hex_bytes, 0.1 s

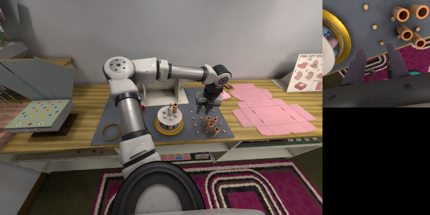R 225 451 374, 0 100 1, 99 0 -13, 36. Base. Head -3 48. Camera 614, 0 74 67, 100 0 0

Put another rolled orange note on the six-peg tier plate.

7D18D88A18027F47C7ACE800800800800800
